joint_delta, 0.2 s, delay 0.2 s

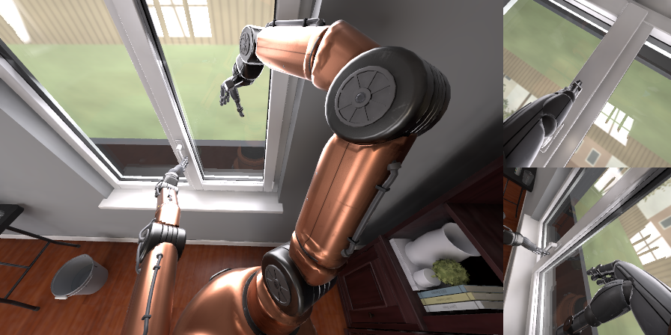R joints 13 2 -3 91 -8 46 -20, 460 -371 1539, 0 0 -100, 100 0 0, 81, tips 13 -10 103, 18 89 104, 3 90 105, -11 90 102. L joints -31 108 -56 31 -4 -26 -55, 746 -162 1189, 99 7 -8, -5 97 25, 24, tips 46 -87 62, 23 -122 80, 3 -126 88, -16 -123 81. Torso joints 450. Camera 30 -59 1837, 49 -45 -75, -68 -73 0

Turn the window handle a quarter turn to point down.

R497500502502494499507500 L428489482615609477443487t499499501i502522519m500505505r502505504
